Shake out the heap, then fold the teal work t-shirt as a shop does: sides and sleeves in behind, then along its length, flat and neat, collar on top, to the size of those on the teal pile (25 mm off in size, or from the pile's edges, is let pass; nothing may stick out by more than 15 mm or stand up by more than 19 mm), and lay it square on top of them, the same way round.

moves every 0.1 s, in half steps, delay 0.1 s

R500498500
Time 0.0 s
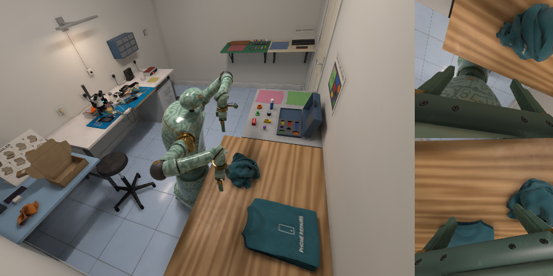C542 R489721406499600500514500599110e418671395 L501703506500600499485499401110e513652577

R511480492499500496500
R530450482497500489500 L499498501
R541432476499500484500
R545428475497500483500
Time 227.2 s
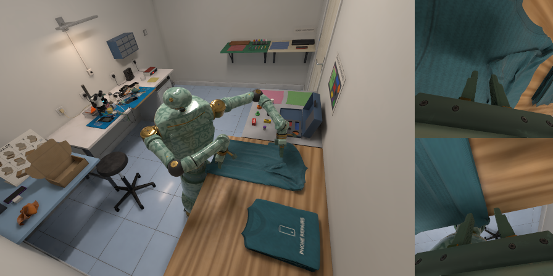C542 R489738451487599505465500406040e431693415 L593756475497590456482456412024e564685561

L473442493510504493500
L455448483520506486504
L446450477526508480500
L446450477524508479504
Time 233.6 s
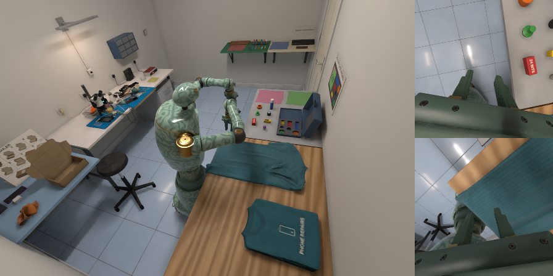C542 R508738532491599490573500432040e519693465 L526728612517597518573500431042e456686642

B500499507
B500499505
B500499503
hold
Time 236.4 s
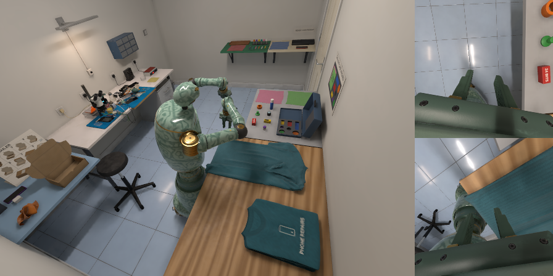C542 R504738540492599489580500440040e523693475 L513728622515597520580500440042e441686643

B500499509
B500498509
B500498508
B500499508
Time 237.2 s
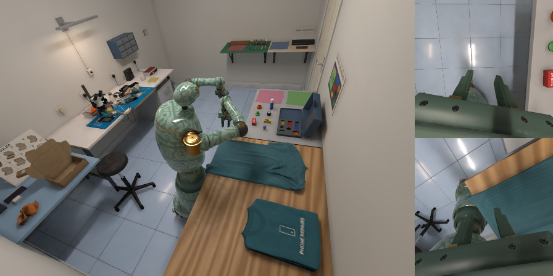C542 R503738544492599488583500445040e525693479 L507728625514597521583500444042e433686643

B500499507
B500499507
B500499507
B500500506
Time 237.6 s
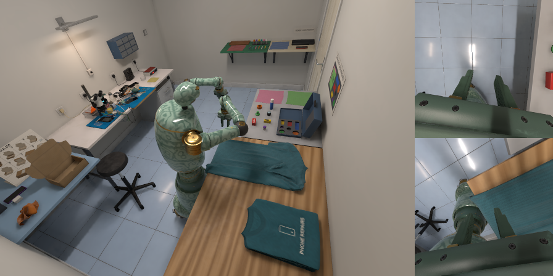C542 R502738545493599488585500447040e525693481 L504728627514597521584500446042e430686643

B500500505
B500499505
B500499505
B500499504
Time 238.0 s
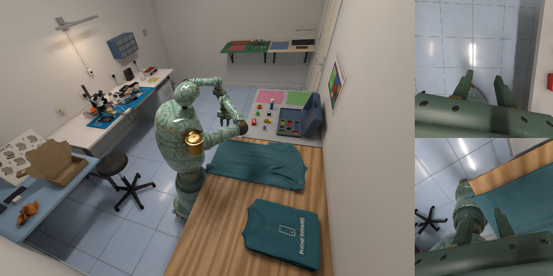C542 R501738546493599488585500448040e526693483 L502728628513597521585500448042e428686643

B500500503
B500500503
hold
B500500502
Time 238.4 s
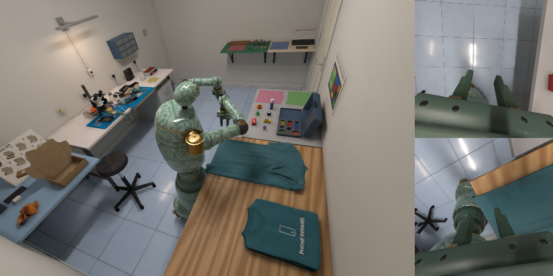C542 R501738547493599488586500449040e526693484 L501728629513597522586500448042e427686643

hold
hold
B500499505
B500498515
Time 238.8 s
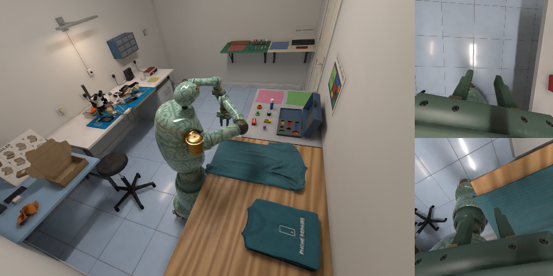C542 R500738547493599488586500449040e526693484 L500728629513597522586500449042e426686643

B501497521
B500498517
hold
hold
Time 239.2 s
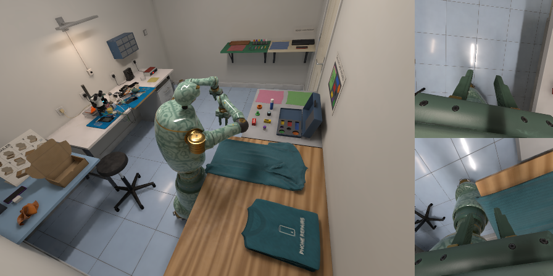C542 R498738550494599488588500453040e527693488 L494728632512597522588500453042e420686642

hold
hold
hold
R520496492501512499500 L507502479499526504500
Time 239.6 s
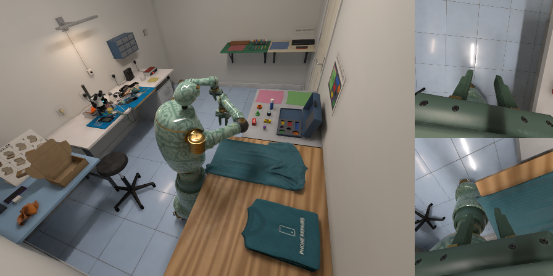C542 R498738550494599488588500453040e527693488 L494728632512597522588500453042e420686642

R543492483504524496500 L516504459496554510500
R552490479504530496500 L520504452494562511500
R551490480503530494503 L519504453496562510500
R550490482503528494500 L516504456496562510500
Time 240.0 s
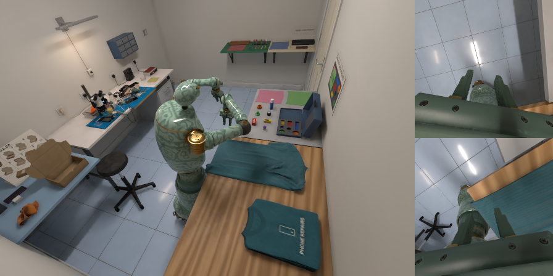C542 R509737546495600492577499436043e531693481 L499730622512598514560504420042e425687642

R550490482504528496500 L516506456496562513500
R550490482504528496500 L516506453496562513500
R551492480503528494500 L516504453496562510500
R550490482503528494500 L516504456496560510500
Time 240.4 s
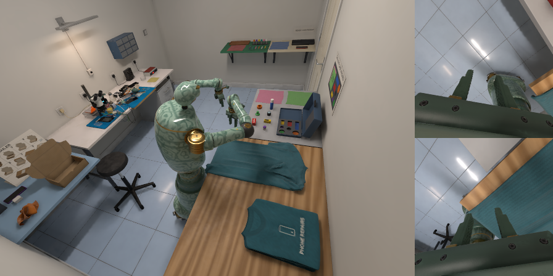C542 R520735542497600496561499421043e533692473 L502731612508599506515505401042e434689641

R550490482503528494500 L516504456494562511500
R551490480504528496500 L516504456494562511500
R551492480504528496500 L514504455496562510500
R555498479501524493500 L512506455499564507500
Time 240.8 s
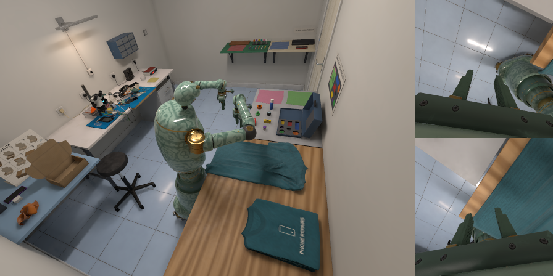C542 R532733538499600500542500409043e535692467 L506732603501600500467500406042e444692638

R561506476497520489500 L510508456499566504500
R565508475497520489500 L509508455499566504500
R564508473499518487500 L510508456497566503500
R564510473499518487500e504488479 L510508456497568503500e535528479
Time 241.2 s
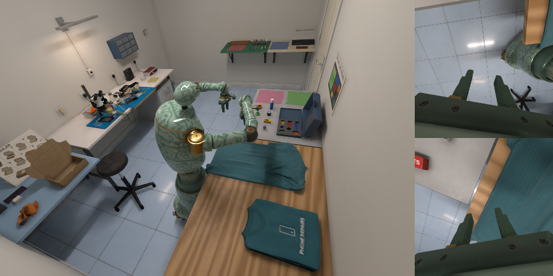C542 R546734533508600498528496404043e536691462 L508734593497600499425498434042e452695634

R562510475497518489500e503480483 L507508456499568501500
R565508475499518487500e503484486 L509508455499568501500
R564508473499520487500 L510508456497566503500
R564508473499520487500e503490492 L510510456499568504500e537508475
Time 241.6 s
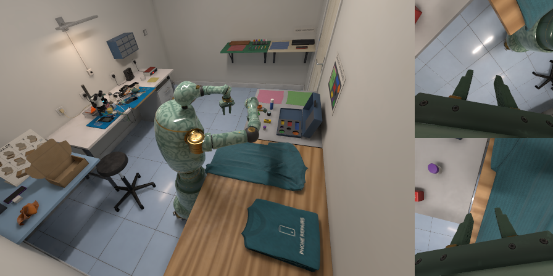C542 R561736527516599495513493401043e537688458 L510736583495600500402495480042e460701629

R565508475497518489500e501488496 L510508456500568503500e535502476
R564506473497518489500 L510508456499566501500e534500475
R562506475499518487500 L507508456497566503500e531506475
R557510478500516489500e501500499 L502512453496568504500e527508476
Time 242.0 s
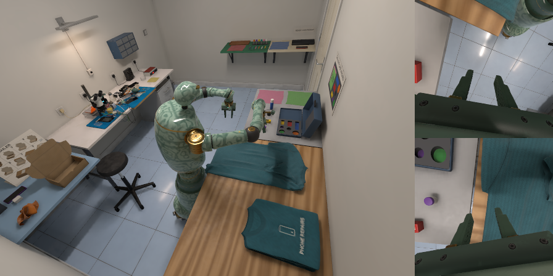C542 R575738522523597491498491400043e537687458 L513738573493600503405493532042e468701623

R552516479501514490500e501498499 L495518452493566504500e523518475
R551514480503514489500 L492520452493566504500e520520475
R550514479503514489500 L490522450493568504500e521520473
R548514480501514490500 L490520450493568504500e521522470
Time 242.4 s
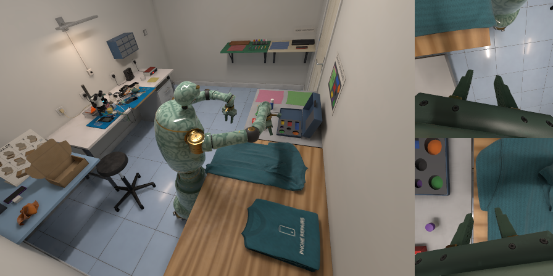C542 R587741517529595490487494401043e537688458 L512743563491600502434492575042e473705617

R550516479501514490500 L490520450493568504500e521520470
R548516480501514490500e499500510 L492520452493566504500e521518468
R550514479500514489500 L492522452494566503500e521516468
R551512480501514487500 L492520452494568503500e520516466
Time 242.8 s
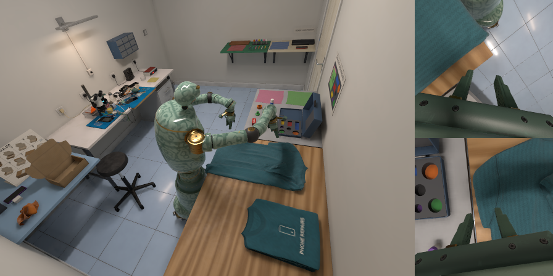C542 R599745513535593487476496403043e537689461 L510748552489599503480495598042e478709610

R550516482501514490500 L490520450493568504500e519514465
R550516479501514490500 L492520452493566504500
R545514480501514490500 L492520458494562506500
R527508487 L493512473497538503500
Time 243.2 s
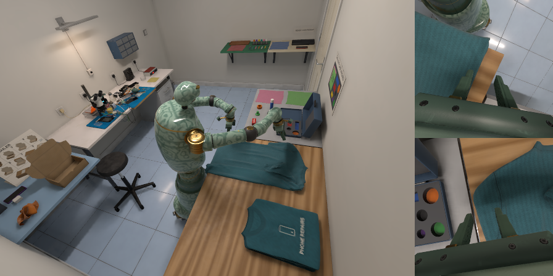C542 R610748509540590484465499406043e535692467 L508753541487599505530499595042e482713601

Le504500496
R499498501501500499500 L499498499
hold
hold
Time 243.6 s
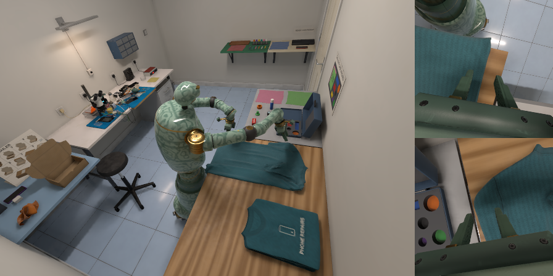C542 R611748508541590485464500407043e535693467 L508753540487599505536500593042e483713600

R507522504 L496522496
R516544510 L493544493499500501500
R515548513 L492550491
R507530507e463514590 L492546491499500499500
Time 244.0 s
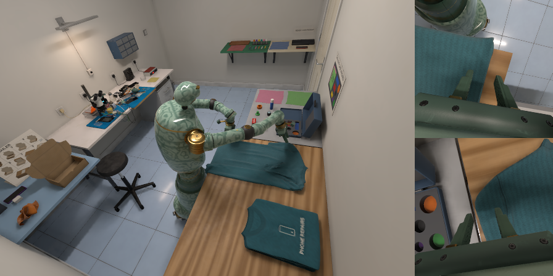C542 R614756510541590485464500407043e531697479 L507761539486599505535500594042e480720599

R499510501499500499500e476504549 L493526493
Re493500516 L496508496
hold
hold
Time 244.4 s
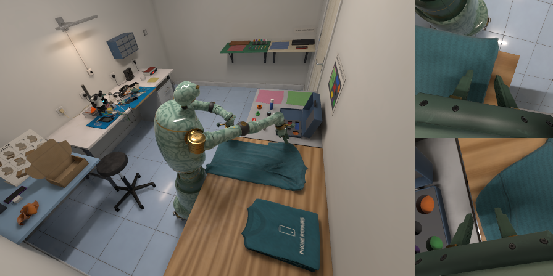C542 R614757510541590484464500407043e528697485 L506765538487599505535500593042e479723598

R503500503499494496500e521508448 L499500501
R501502501497488489500 L500502500
R500510497496486487500 L500506497
R500510500497484486500e514500446 L499506499
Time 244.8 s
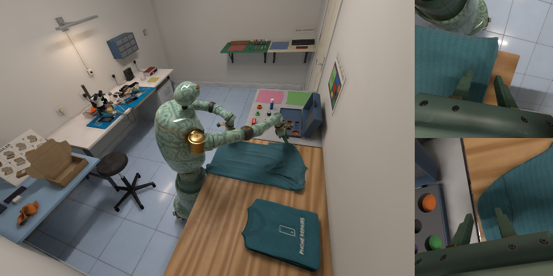C542 R614758510548587485471500404043e533699472 L506765538487599505535500594042e478724598

R499510504496482484500e512498455 L499506501500502500500
R499510501496482484500e510498459 L500506500
R500514500497484486500e509500472 L499508499
R503514500 L500508500
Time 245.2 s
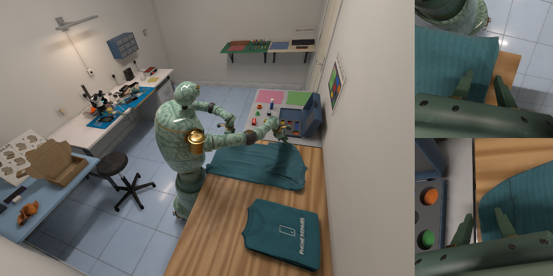C542 R614761511559580490484500401043e535698463 L506767538487599505536500593042e478725597

R503516500 L499508501
R503520500 L497508500
R503520497 L499508499
R503518497 L500508500
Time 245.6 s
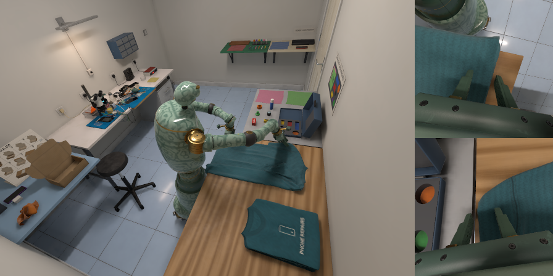C542 R615766511559580491484500401043e534701465 L506769538487599505536500593042e477727597

R501516499 L500506500
hold
hold
hold
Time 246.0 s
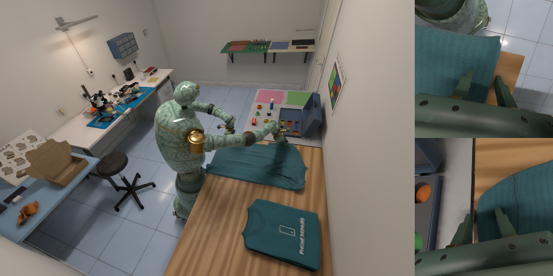C542 R615767511560580490485500401043e534703466 L506770538487599504536501593042e476727597

hold
R500504497500500500494 L499502499500500500494
L497502497
R500502494501500501494 L499502496503500500494
R499502493 L499502496
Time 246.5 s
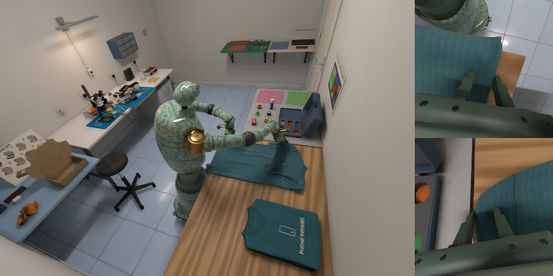C542 R615767510559580490485499401032e534702466 L506770537487599505536500593031e477727596

R499504493500500500494 L499502496500498500494
R499502493 L496502496
R499502496500500500494 L497502497500500500494
R499504493 L499502496
